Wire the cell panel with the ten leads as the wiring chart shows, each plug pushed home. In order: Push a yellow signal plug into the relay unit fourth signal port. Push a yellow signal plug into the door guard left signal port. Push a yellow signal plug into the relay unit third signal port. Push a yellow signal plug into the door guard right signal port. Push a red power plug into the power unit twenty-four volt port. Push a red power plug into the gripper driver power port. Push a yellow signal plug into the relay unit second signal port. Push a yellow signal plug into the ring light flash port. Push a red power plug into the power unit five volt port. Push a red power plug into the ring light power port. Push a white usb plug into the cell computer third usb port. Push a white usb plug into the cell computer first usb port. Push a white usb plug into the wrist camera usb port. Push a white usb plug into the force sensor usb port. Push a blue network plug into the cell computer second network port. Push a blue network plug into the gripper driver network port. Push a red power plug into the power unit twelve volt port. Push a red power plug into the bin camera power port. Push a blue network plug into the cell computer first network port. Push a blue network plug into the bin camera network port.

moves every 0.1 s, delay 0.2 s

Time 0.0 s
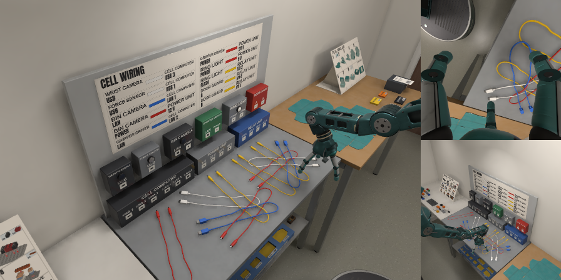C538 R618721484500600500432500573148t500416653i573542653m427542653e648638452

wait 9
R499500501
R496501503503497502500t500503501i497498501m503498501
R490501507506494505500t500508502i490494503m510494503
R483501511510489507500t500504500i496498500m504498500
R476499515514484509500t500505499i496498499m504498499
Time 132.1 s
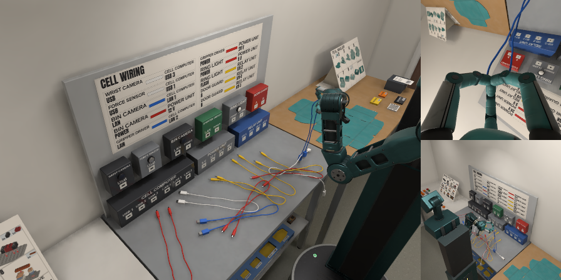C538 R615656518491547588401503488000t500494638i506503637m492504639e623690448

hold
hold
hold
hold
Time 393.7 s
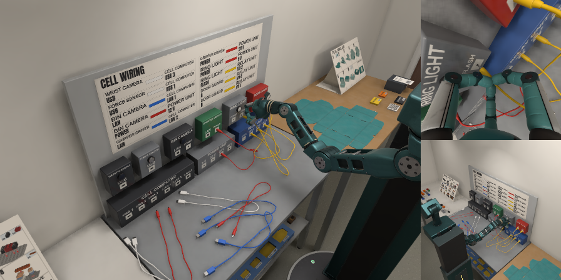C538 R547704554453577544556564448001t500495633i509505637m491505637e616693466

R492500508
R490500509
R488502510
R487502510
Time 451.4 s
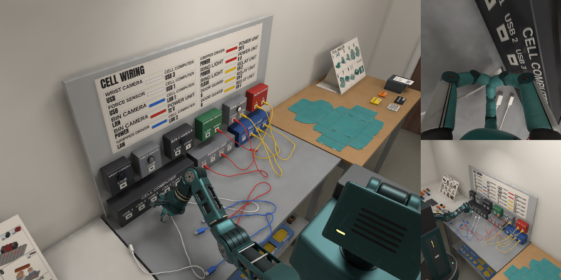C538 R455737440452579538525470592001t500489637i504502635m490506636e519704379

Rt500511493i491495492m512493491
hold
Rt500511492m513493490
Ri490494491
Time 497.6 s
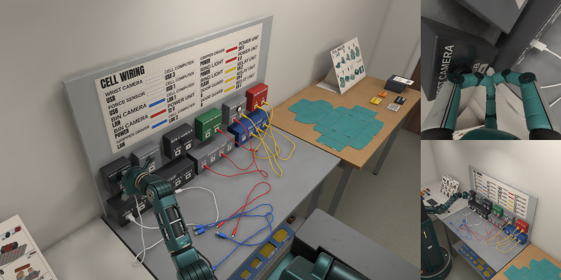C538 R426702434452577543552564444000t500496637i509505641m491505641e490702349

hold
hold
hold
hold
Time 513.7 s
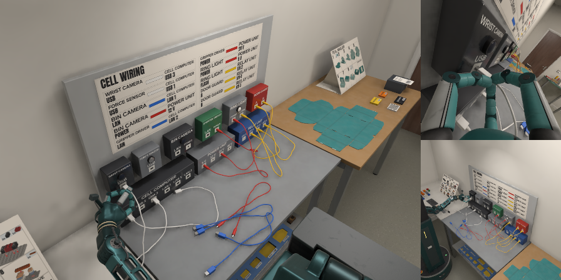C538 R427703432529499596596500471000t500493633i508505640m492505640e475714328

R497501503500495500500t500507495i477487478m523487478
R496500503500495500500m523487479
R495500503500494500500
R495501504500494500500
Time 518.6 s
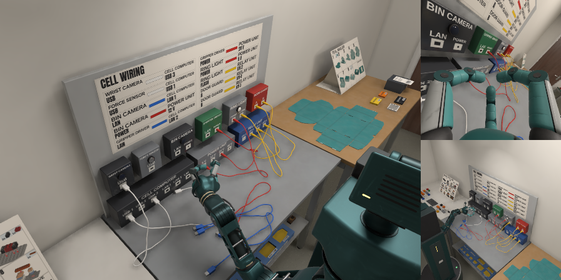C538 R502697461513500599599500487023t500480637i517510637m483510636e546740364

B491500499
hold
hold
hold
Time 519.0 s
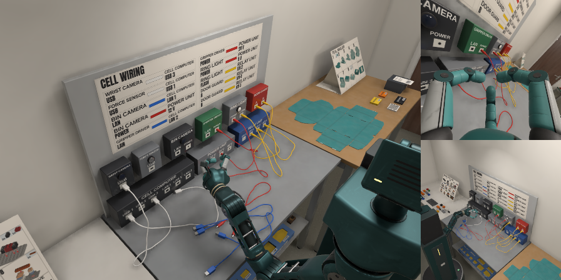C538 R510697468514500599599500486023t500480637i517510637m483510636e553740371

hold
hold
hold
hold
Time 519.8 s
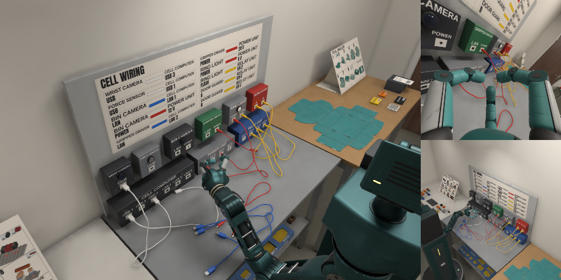C538 R509698467514503599599500486024t500479637i518510637m483510636e552739371

R496515497467510508500t500494500i506503500m495503500
R496515497464511509500t500499500i501501500m499501500
R496514498463512509500t500494500i506503500m494503500
R497514499463512509500t500499500i501501500m499501500
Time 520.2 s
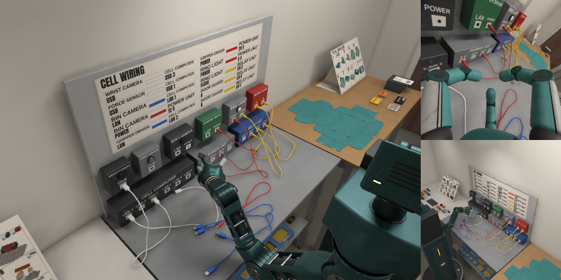C538 R508705466523540589597501474035t500474637i522513637m478513636e542730379

R497514500462513509500t500495502i505503503m494503503
R497514500463513508500t500493507i509505510m491505510
R498515501465512507500t500487515i512507515m488507515
R499517501468511506500t500484512i512507510m488507510
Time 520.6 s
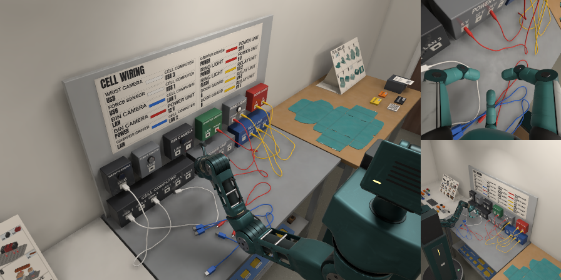C538 R506713465529583548590493458044t500469637i526515637m474515637e535711394

R499521500473510506500t500483507i515509506m485509506
R499528500479508505500t500481502i516509502m484509502
R499528500487505503500t500480500i517510501m483510501
R500522500t500486500i512507500
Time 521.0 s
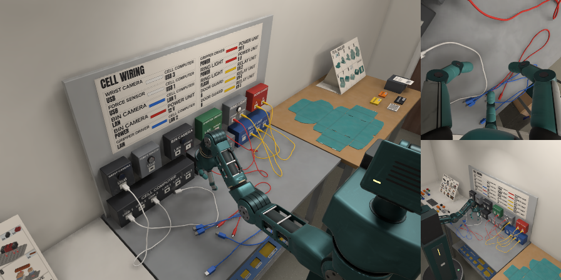C538 R506720463526596498583477449080t500452652i542524651m458524651e537691406

R500514500499500501500
hold
hold
hold
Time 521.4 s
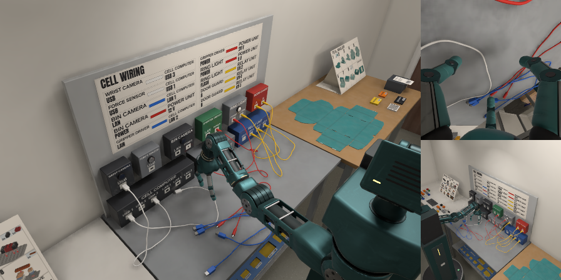C538 R505730463524596485581472449118t500432653i558534653m442533652e539688408

hold
R500501500
R500506500
R500512500
R500515500
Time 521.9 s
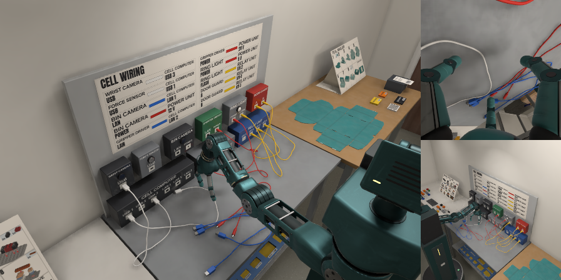C538 R505730463523596485581472449119t500432653i559534652m442534652e539688408

R500516500
R500513500
R501508500
R506504500
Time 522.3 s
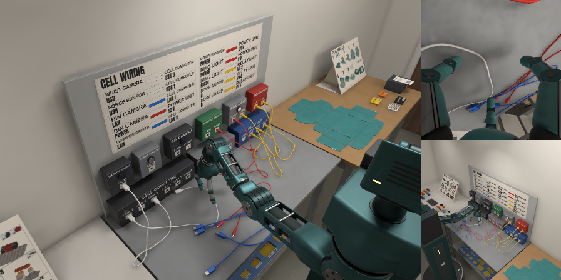C538 R505736463523596485581472449119t500432653i559534652m442534652e540691408

R511502499
R515502498
R516502499
R517501499t500501500
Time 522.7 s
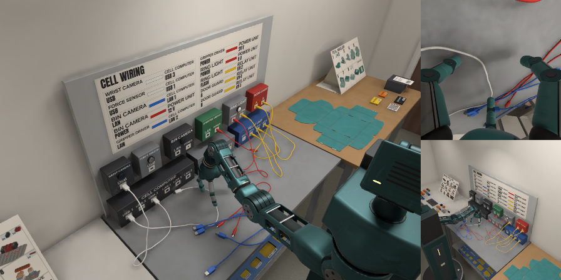C538 R507739463523596486582473449120t500431652i559534652m442534652e541695407

R516501498
R516501499
R517501499t500501500
R517501498
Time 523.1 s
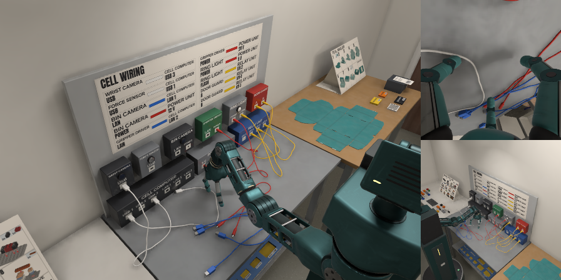C538 R514739463523596486582473449119t500431652i559534652m442534652e545700407

R516501499
R516501499
R516501499
R514501499
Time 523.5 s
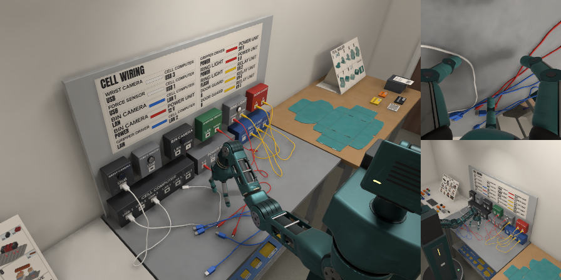C538 R521739462523596486582473449119t500431652i559534652m442534652e549704407

R511501499
R503499499
R494497500
R489493501
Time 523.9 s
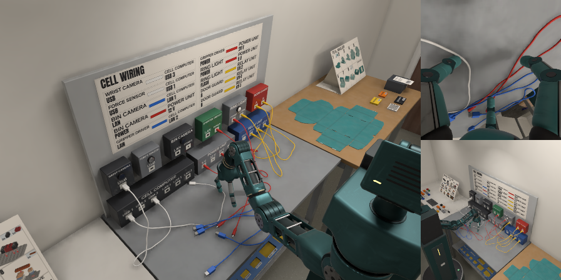C538 R527739462522596486582473449119t500431652i559534652m442534652e552707407

R489487501
R493479500
R496474500
R498479500
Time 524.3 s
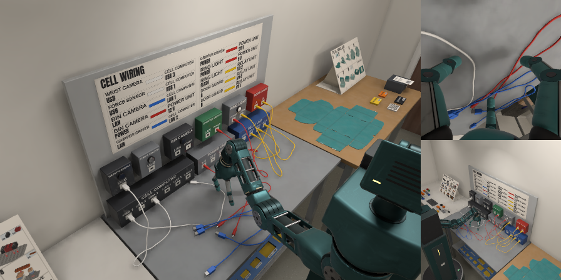C538 R523736462523596485582472449119t500432652i559534652m442534652e549703408

R499487500
R499493500
hold
hold
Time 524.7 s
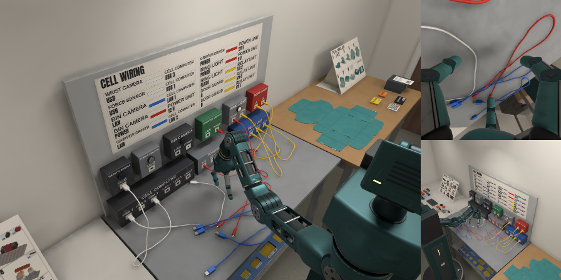C538 R522727462523596485581472449119t500432652i559534652m442534652e548698409

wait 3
R501500500
hold
R501500500
hold
hold
R500498500
R500493500e500493500
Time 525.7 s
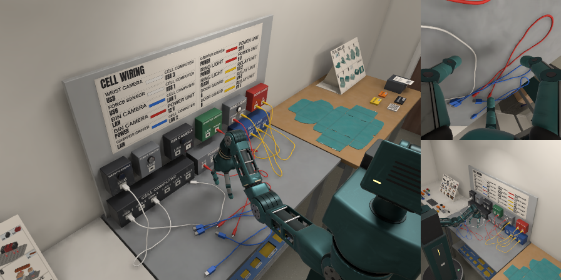C538 R522726462523596485582472449119t500432652i559534652m442534652e548698410

R500485500e500485500
R500478500e500479500
R500474500e499476501
R500476500e499478501
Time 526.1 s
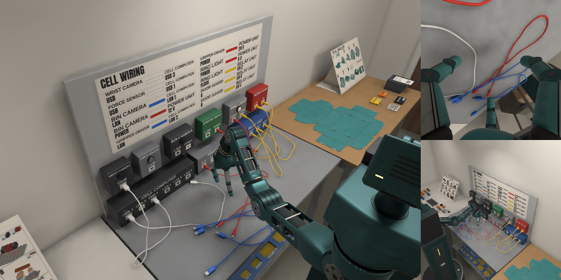C538 R522722462523596485581472449119t500432652i559534652m442534652e548694410

R500481500e500482500
R500484500e500484499
R500483500e500483499
R500481500e500482499
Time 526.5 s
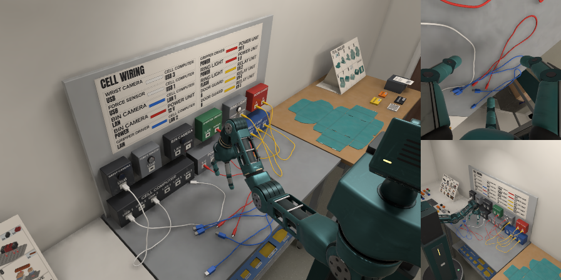C538 R522712462523596485582472449119t500432652i559534652m442534652e548685410

R500481500e500482500
R500483500e500483499
R500485500e500484499
R500489500e500486498
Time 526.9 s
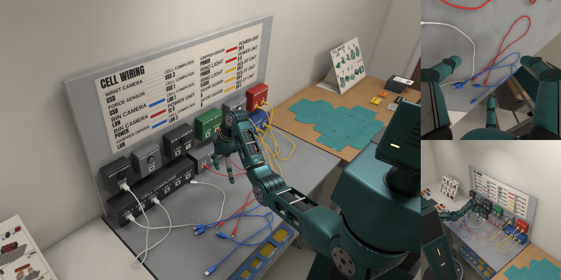C538 R522704462523596485582472449119t500432652i559534652m442534652e548677410

R501495499
hold
hold
hold
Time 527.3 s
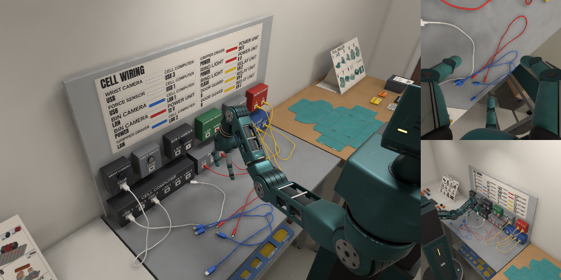C538 R522701462523596485581472449119t500432652i559534652m442534652e548672410

hold
R500505498
R501512496500501500500
R502522494500503500500
R502530492500504500500
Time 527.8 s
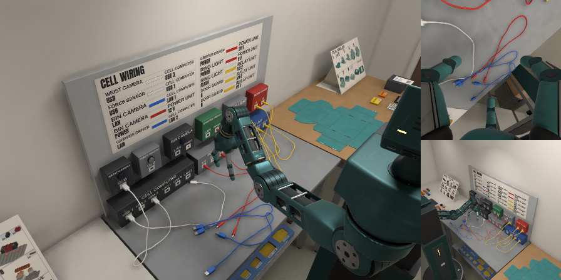C538 R522701462523596485582472449119t500432652i559534652m442534652e548673409

R502539491500505500500
R502543492501505500500
R502540494501504500500
R501533497500502500500
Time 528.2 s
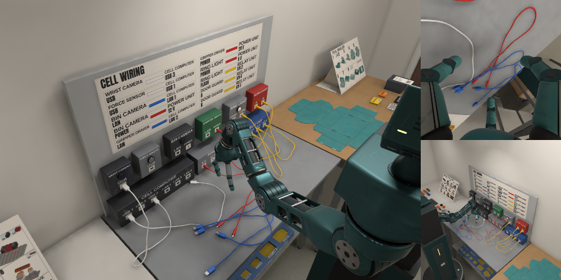C538 R523714459522596484578472445119t500432652i559534652m442534652e550683405

R501522499
R501513500
R500506500
hold
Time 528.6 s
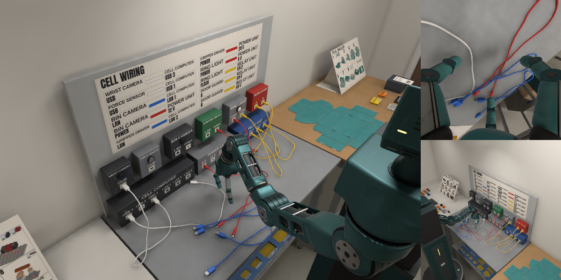C538 R524729457522596483576472441119t500432652i559534652m442534652e552690400

hold
hold
R500506500
R500512500
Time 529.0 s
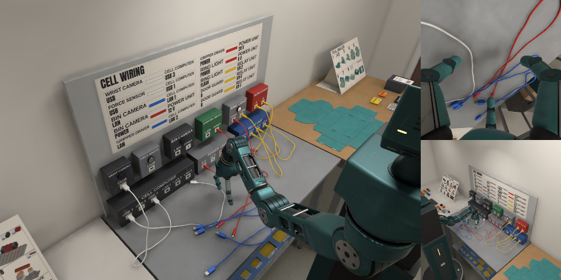C538 R524730457522596483576473441119t500432652i559534652m442534652e552691400

R500515500
R500515500
R500513500
R501509500
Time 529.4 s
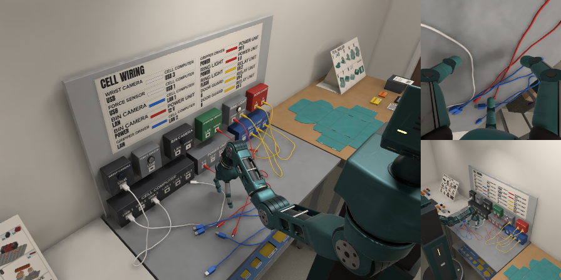C538 R524735457522596483576472441119t500432652i559534652m442534652e552692399

R505505497
R510502494
R514501492
R515501492
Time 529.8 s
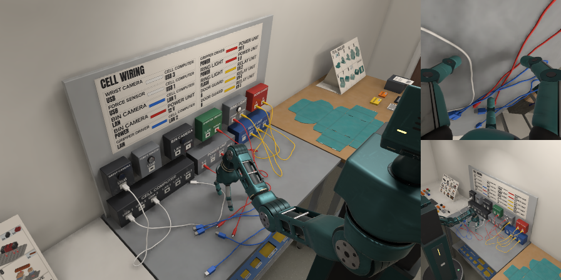C538 R525739457522596484576473441119t500432652i559534652m442534652e553694398

R514501493
R514501493
R514501492
R514501491
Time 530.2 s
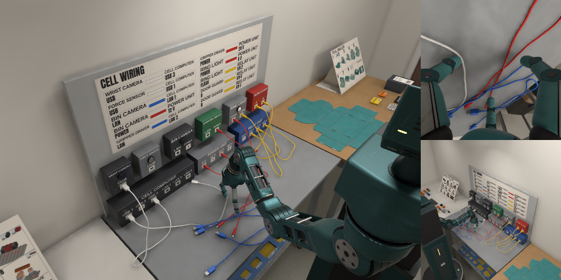C538 R531739454521596484577474441119t500432652i559534652m442534652e557699395

R515501492
R514501492t500501501
R513501493
R510501494
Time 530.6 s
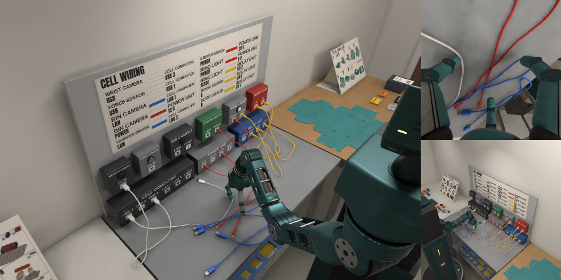C538 R537739451521596484577474441120t500431652i559534652m442534652e560703393

R502500498
R495498503
R491493505t500502500
R491487505t500500499
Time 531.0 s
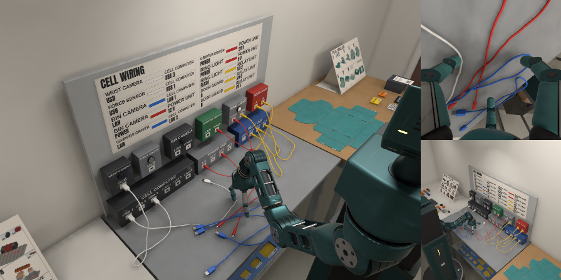C538 R539738449521596484576473441119t500432653i559534652m442534652e562705391

R494479503
R497474502t500499500
R498479501
R498486501
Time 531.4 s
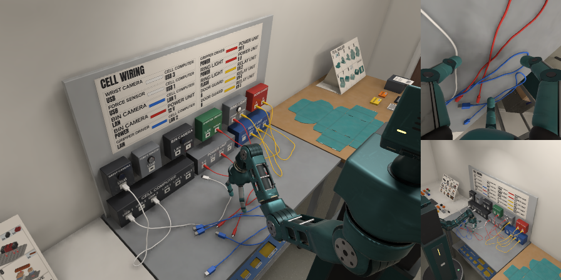C538 R536732451522596484576473441119t500432652i559534652m442534652e560701394

R499493500
hold
hold
Rt500503500i498499500m503498500
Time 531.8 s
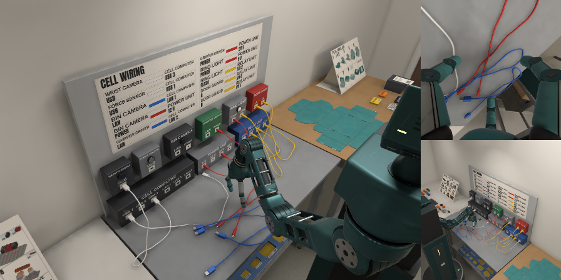C538 R536726451522596483576473441119t500432653i559534652m442534652e558698397

Rt500509500i493496500m508495500
Rt500512500i490494500m511494500
Ri489494500m511494500
Rt500506500i489494500m511494500
Rt500504500i489494500m511494499
Rt500505500i490494497m511494495
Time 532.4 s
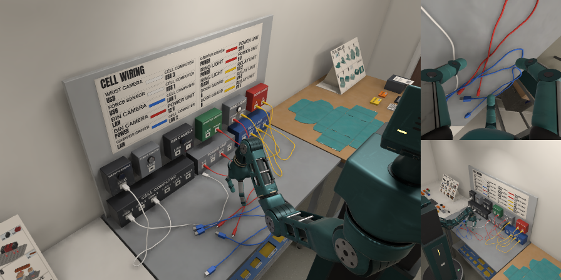C538 R536726451522596483576473441097t500443653i550529652m452528652e558698397

Rt500506499i490494492m510494490
Rt500509500i490494488m511494486
Rt500512493i489494487m510494489
Rt500512490i490494491m510494494
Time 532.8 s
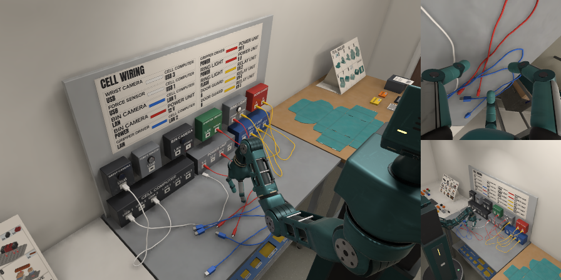C538 R536726451522596483576473441072t500449653i537521649m465520647e558698397

Rt500511487i491495496m509495498
Rt500512490m505497500
Rt500509494i495497500m504497500
Rt500507498i496497500m503498500
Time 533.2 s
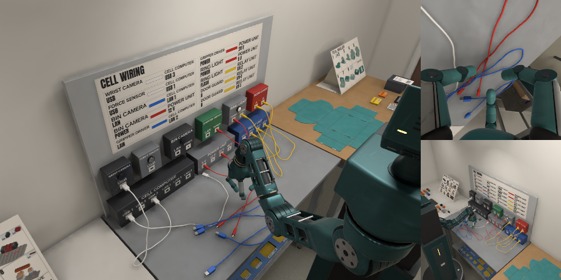C538 R536726451522596483576473441043t500464643i524514637m478513637e558698397

Rt500504499i496498500
Rt500504500
Rt500505500
Rt500503499i498499499m502499499
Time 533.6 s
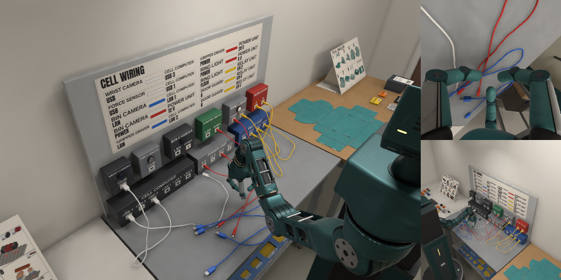C538 R536726451522596483576473441029t500474637i519511637m482510637e558698397

Rt500505498i495497497m506497497
Rt500500499i499500500m501500500
Rt500503499i497498498m503498498
Rt500500501i503501501m497502501
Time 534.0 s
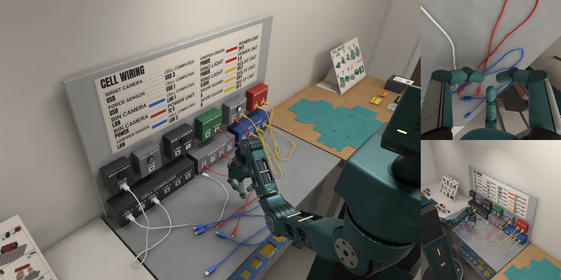C538 R536726451522596483576473441022t500479636i516509636m484509636e558698397

Rm498501501
hold
Ri501501501m499501501
R499500500
R495500500501497502500
R489500499501493504500
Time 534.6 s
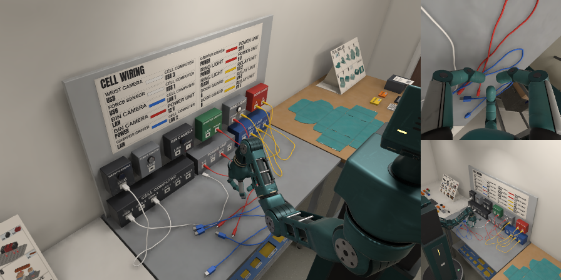C538 R536726451522596483576473441022t500480636i517510636m483510636e558698397

R482500499503488507500
R477500499504483511500
R473502498506478513500
R471505498507476513500
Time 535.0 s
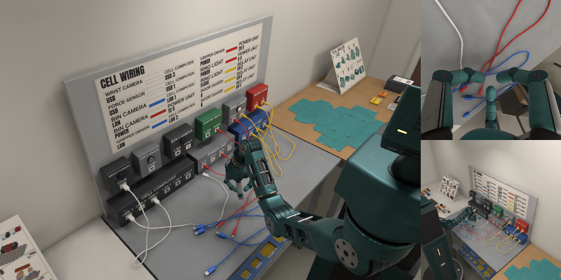C538 R531727451518598488583479449023t500480636i517510636m483510636e558698396

R475513499506483510500
R482521500503492506500
R491520499501497502500
R497513500
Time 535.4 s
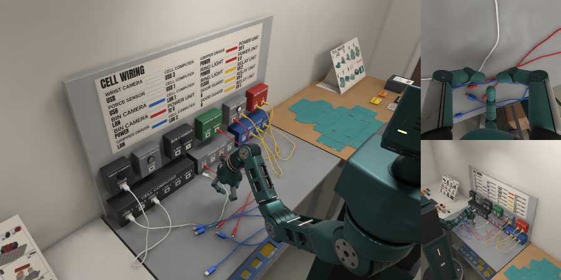C538 R519729451502600500597498476023t500480636i517510636m483510636e558701393

R500507500
hold
hold
hold
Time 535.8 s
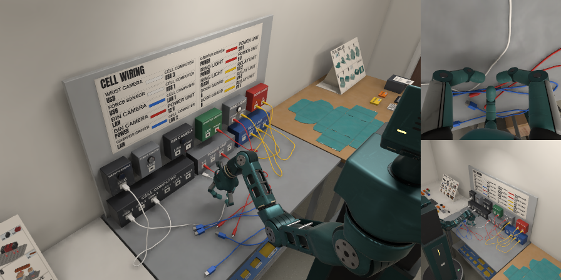C538 R516736451500600500598500479023t500480636i517510636m483510636e558703391

R501506500
R501513500
R500517500
R500518500
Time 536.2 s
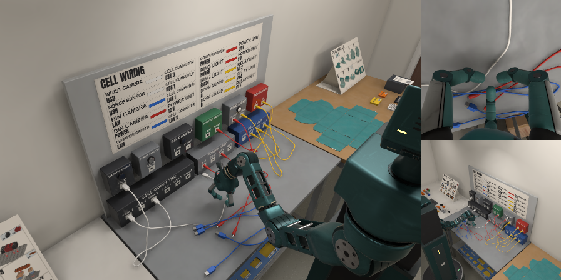C538 R516738450500600500598500479023t500480636i517510636m483510636e558704391

R500517499
R500515500
R500510500
R500506500
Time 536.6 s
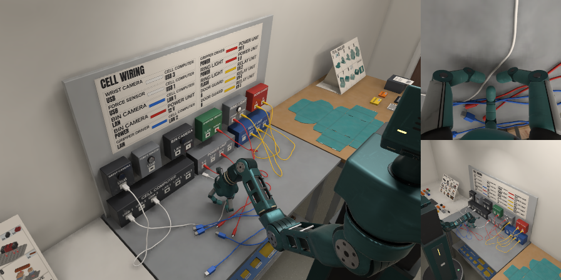C538 R516745450500600500598500479023t500480636i517510636m483510636e559705389

R500503500
hold
Rt500503500i498499500m502499500
Rt500505500i496498500m504498500
hold
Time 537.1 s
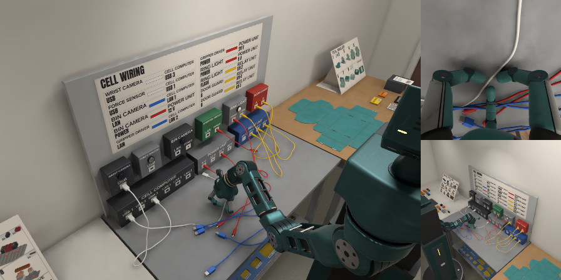C538 R516747450500600501598500479023t500480636i517510636m483510636e560706388

Rt500504500i496498500m504498500
Rt500504500i496498500m504498500
Ri496498500m504498500
R500500500t500504500i496498500m504498500
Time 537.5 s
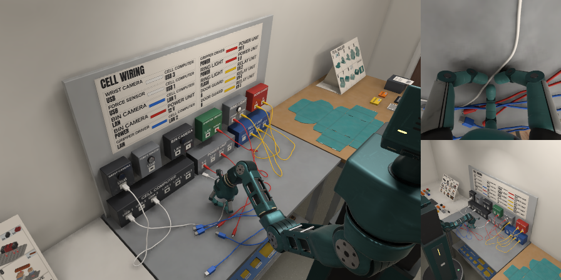C538 R516747450500600501598500479014t500485636i513508636m487508636e560706388

R500496500t500504501i496498501m504498501
R498492500t500504501i496498501m504498501
R493489503t500505500i496497500m504498500
R488488504t500506499i494497499m505497499
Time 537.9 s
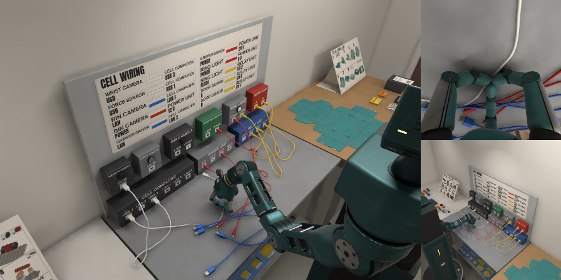C538 R516747450500600500598500479004t500490636i509505637m491505636e560706388

R486488505t500502498i494496498m506496498
R486490505t500503497i496498497m503498497
R491494503t500509494i490494491m510494492
Rt500514490i484491485m516491485
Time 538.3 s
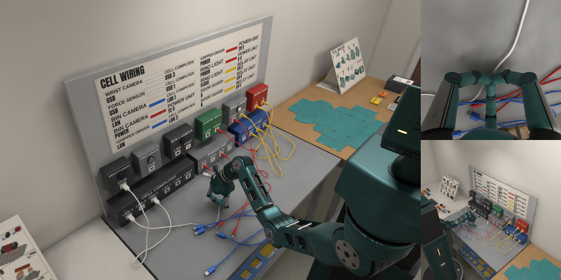C538 R512742452500600500598500479001t500491639i508505640m492505639e557703391

Rt500516487i480489481m519489481
hold
Rm519489482
R499500500
